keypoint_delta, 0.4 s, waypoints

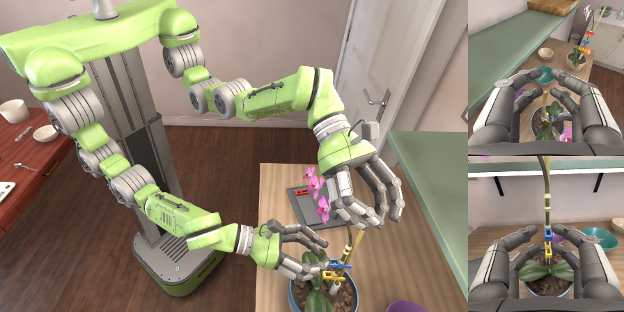R 156 562 279, 97 23 -13, -13 0 -99, 21, tips 18 -19 146, 18 17 147, -18 17 146, -18 -18 146. L 215 386 256, 32 47 -82, -93 -1 -37, 13, tips 18 15 147, 18 -14 147, -18 -12 146, -18 15 146. Base. Camera 826, -3 68 73, 100 5 0

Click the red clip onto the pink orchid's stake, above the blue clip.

R462513577502500511499500488t500496500i500507500m500507500r500494500 L499498502496499498504499501t500500500i500500500m500498501r500500500
